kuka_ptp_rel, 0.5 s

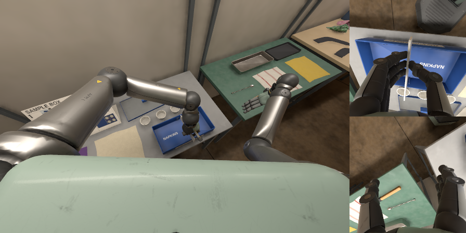R joints 24 14 27 81 1 -108 -121, 537 -511 182, 0 0 -100, 0 100 0, 126, tips 0 -75 145, 23 74 147, 0 74 147, -23 74 147. L joints 74 2 -105 97 -69 -22 120, 378 -88 144, 5 -11 -99, -46 88 -13, 0, tips 0 9 144, 23 -7 146, 0 -7 146, -23 -7 146. Torso joints 915. Base. Camera 120 -2 823, 47 2 -88, 3 -100 0

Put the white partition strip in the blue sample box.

R: PTP_REL {A1 0.00, A2 0.01, A3 0.11, A4 -0.03, A5 -0.02, A6 0.02, A7 -0.08}
L: PTP_REL {A1 0.95, A2 3.26, A3 0.55, A4 -2.22, A5 1.33, A6 2.16, A7 -5.53}
L: SET_thumb({thumb_x 0.0, thumb_y 0.0, thumb_z 1.3})
L: SET_ring({ring_x 0.0, ring_y 0.1, ring_z -1.0})
